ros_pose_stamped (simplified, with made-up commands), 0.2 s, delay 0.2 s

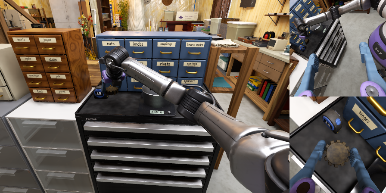R 715 -377 1052, 57 -12 -81, -21 -98 0, 59. L 380 40 1309, -7 -82 -57, -98 16 -11, 100. Camera 109 -60 1370, 66 -58 -48, -66 -75 0
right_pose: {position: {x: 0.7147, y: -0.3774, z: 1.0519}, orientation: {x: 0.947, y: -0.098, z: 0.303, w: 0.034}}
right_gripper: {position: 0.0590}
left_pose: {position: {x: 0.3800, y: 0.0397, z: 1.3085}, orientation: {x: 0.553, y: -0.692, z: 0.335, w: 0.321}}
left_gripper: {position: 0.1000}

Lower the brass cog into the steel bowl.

right_pose: {position: {x: 0.6740, y: -0.4255, z: 1.0765}, orientation: {x: 0.943, y: -0.138, z: 0.300, w: 0.044}}
right_gripper: {position: 0.0454}
left_pose: {position: {x: 0.3797, y: 0.0397, z: 1.3087}, orientation: {x: 0.553, y: -0.692, z: 0.335, w: 0.321}}
